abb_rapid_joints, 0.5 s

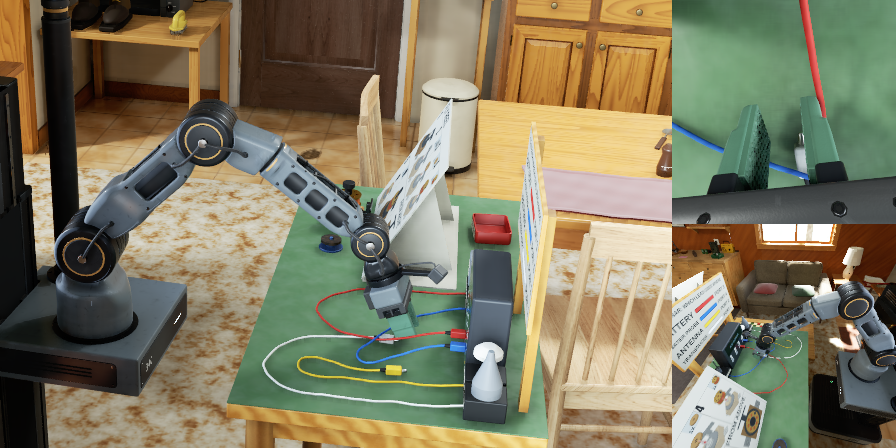R joints -6 36 91 -5 28 11, 638 52 32, 42 0 -91, -1 -100 0, 26. Torso joints 378. Base. Camera 775 -1732 1056, -14 90 -42, 98 18 5
MoveAbsJ [-5.9,35.9,91.3,-5.3,28.4,10.5], vmax, fine, tool0;
g_MoveTo 25.6;
Set_torso [377.6];
Set_base [0.0,0.0,0.0];

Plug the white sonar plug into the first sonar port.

MoveAbsJ [-5.1,33.0,98.8,-5.3,23.7,10.0], vmax, fine, tool0;
